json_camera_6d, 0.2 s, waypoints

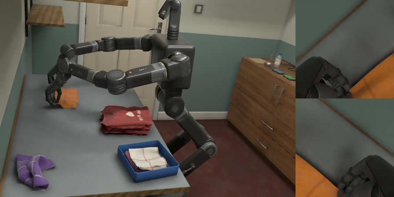R -551 -77 1892, 10 91 41, -96 20 -21, 0, tips 17 44 122, 22 57 126, 4 54 124, -12 50 121, -27 52 109. L -497 18 1694, 9 87 48, 98 -16 11, 0, tips 16 -43 122, 21 -57 125, 4 -57 125, -13 -52 122, -28 -55 109. Base. Camera 784, 13 -91 -40
{"right": {"position": [-0.551, -0.077, 1.892], "rotation": [0.270, 0.369, -0.889, -0.958, 0.199, -0.208], "gripper": 0.000, "thumb": [0.017, 0.044, 0.122], "index": [0.022, 0.057, 0.126], "middle": [0.004, 0.054, 0.124], "ring": [-0.012, 0.050, 0.121], "little": [-0.027, 0.052, 0.109]}, "left": {"position": [-0.497, 0.018, 1.694], "rotation": [-0.176, -0.465, 0.868, 0.980, -0.162, 0.112], "gripper": 0.000, "thumb": [0.016, -0.043, 0.122], "index": [0.021, -0.057, 0.125], "middle": [0.004, -0.057, 0.125], "ring": [-0.013, -0.052, 0.122], "little": [-0.028, -0.055, 0.109]}, "base": [0.000, 0.000, 0.000]}

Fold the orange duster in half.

{"right": {"position": [-0.536, -0.088, 1.890], "rotation": [0.273, 0.368, -0.889, -0.960, 0.167, -0.225], "gripper": 0.000, "thumb": [0.017, 0.057, 0.117], "index": [0.020, 0.046, 0.121], "middle": [0.004, 0.050, 0.122], "ring": [-0.012, 0.050, 0.121], "little": [-0.027, 0.052, 0.109]}, "left": {"position": [-0.483, 0.008, 1.693], "rotation": [-0.185, -0.468, 0.864, 0.981, -0.132, 0.139], "gripper": 0.000, "thumb": [0.017, -0.055, 0.117], "index": [0.020, -0.048, 0.122], "middle": [0.005, -0.053, 0.123], "ring": [-0.013, -0.052, 0.122], "little": [-0.028, -0.055, 0.109]}, "base": [0.000, 0.000, 0.000]}
